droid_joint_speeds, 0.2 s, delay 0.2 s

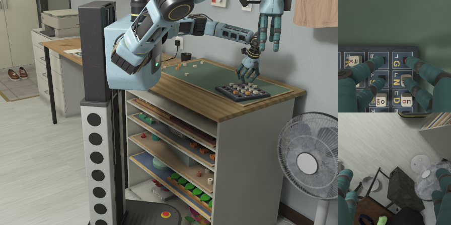R joints 145 31 -128 69 -47 104 118, 494 -241 396, 0 0 -100, 0 100 0, 112, tips 19 -66 131, 19 66 131, -19 66 131, -19 -66 131. L joints 85 62 -94 81 -104 97 51, 480 459 63, -17 29 -94, 85 53 1, 29, tips 19 23 131, 19 -23 131, -19 -22 131, -19 22 132. Torso joints 642. Base. Camera 378 -1387 636, -14 91 -39, 99 16 1

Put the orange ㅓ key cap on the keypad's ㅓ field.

[-0.01, -0.01, 0.00, -0.02, 0.00, 0.00, -0.01, 0.00, 0.000, 0.000, 0.000, 0.000, 0.000, 0.000, 0.000, 0.000, 0.000, 0.000, 0.000, 0.000, -0.02, 0.75, 0.00, 0.52, -0.13, -0.13, -0.40, 0.74, 0.000, 0.000, 0.000, 0.000, 0.000, 0.000, 0.000, 0.000, 0.000, 0.000, 0.002, -0.005, 0.001, 0.000, 0.000, 0.00]
